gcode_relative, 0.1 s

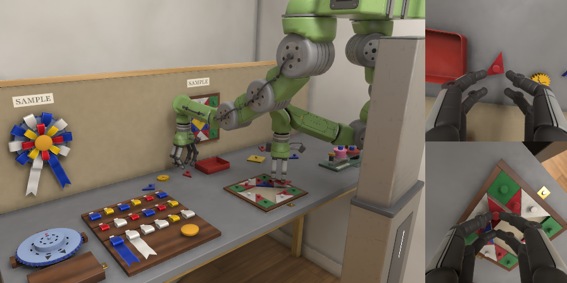R 275 -9 916, 0 0 -100, -55 84 0, 8, tips 18 -12 146, 18 12 146, -18 5 145, -18 -6 145. L 651 138 907, 0 0 -100, 0 100 0, 32, tips 18 24 146, 18 -24 146, -18 -24 146, -18 24 147. Base. Camera -396 1017 1452, 67 -67 -31, -71 -71 0

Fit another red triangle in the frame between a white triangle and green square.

T1 G91 G1 X0.6 Y0.3 Z-2.2 A0.0 B0.0 C0.0 S0.0
T2 G91 G1 X-0.2 Y-0.1 Z-3.6 A0.0 B0.0 C0.0 S30.0
T2 M100 (thumb) 0.0 -2.2 -0.6
T2 M100 (index) 0.0 2.3 -0.3
T2 M100 (middle) 0.0 2.2 0.0
T2 M100 (ring) 0.0 -1.6 0.1
